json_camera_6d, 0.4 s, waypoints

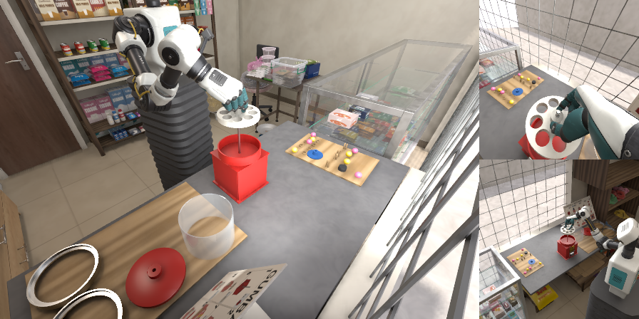R -5 -155 649, 26 49 83, 85 28 -44, 11, tips 16 29 124, 15 64 125, 6 45 62, -10 43 56, -22 42 51. Base. Camera 584, -3 -79 -61
{"arm": {"position": [-0.005, -0.155, 0.649], "rotation": [0.446, -0.825, 0.346, 0.855, 0.279, -0.437], "gripper": 0.011, "thumb": [0.016, 0.029, 0.124], "index": [0.015, 0.064, 0.125], "middle": [0.006, 0.045, 0.062], "ring": [-0.010, 0.043, 0.056], "little": [-0.022, 0.042, 0.051]}, "base": [0.000, 0.000, 0.000]}

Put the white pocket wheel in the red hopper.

{"arm": {"position": [-0.003, -0.100, 0.692], "rotation": [0.476, -0.812, 0.338, 0.846, 0.318, -0.427], "gripper": 0.000, "thumb": [0.016, 0.044, 0.120], "index": [0.018, 0.049, 0.120], "middle": [0.006, 0.045, 0.063], "ring": [-0.010, 0.042, 0.056], "little": [-0.021, 0.040, 0.052]}, "base": [0.000, 0.000, 0.000]}
